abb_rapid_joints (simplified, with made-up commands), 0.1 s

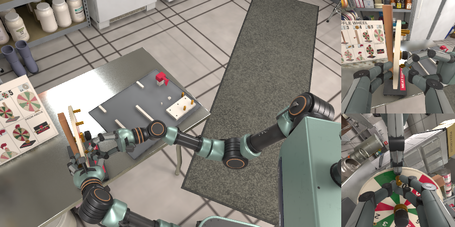R joints 23 -5 82 66 -36 -39, 729 -71 253, 82 56 3, 24 -40 88, 0, tips 0 -9 145, 12 10 147, -12 -3 142. L joints 46 -12 67 37 -71 42, 737 -28 270, 50 -73 -47, -82 -57 0, 20, tips 0 17 145, 12 -19 147, -12 -19 147. Torso joints 762. Base. Camera 438 333 1127, 6 -58 -81, -98 -20 8
T_ROB_R: MoveAbsJ [22.6,-5.1,82.3,66.4,-35.8,-38.6], v10, fine, tool0;
T_ROB_R: g_MoveTo 0.0;
T_ROB_R: Set_thumb [0.0,-8.9,144.6];
T_ROB_R: Set_index [11.5,10.3,146.6];
T_ROB_R: Set_middle [-11.5,-2.5,142.0];
T_ROB_L: MoveAbsJ [46.0,-11.8,67.3,37.2,-70.9,41.6], v10, fine, tool0;
T_ROB_L: g_MoveTo 19.8;
T_ROB_L: Set_thumb [0.0,17.5,144.9];
T_ROB_L: Set_index [11.5,-19.4,146.6];
T_ROB_L: Set_middle [-11.5,-19.5,147.1];
Set_torso [762.3];
Set_base [0.0,0.0,0.0];

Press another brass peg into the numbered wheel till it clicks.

T_ROB_R: MoveAbsJ [22.6,-5.2,82.4,66.3,-35.8,-38.5], v10, fine, tool0;
T_ROB_R: Set_thumb [0.0,9.9,135.0];
T_ROB_R: Set_index [11.5,-13.6,133.7];
T_ROB_R: Set_middle [-11.5,-8.9,138.3];
T_ROB_L: MoveAbsJ [45.6,-12.1,68.2,36.7,-71.2,41.9], v40, fine, tool0;
T_ROB_L: g_MoveTo 53.0;
T_ROB_L: Set_thumb [0.0,34.5,145.8];
T_ROB_L: Set_index [11.5,-36.0,146.7];
T_ROB_L: Set_middle [-11.5,-35.9,146.6];
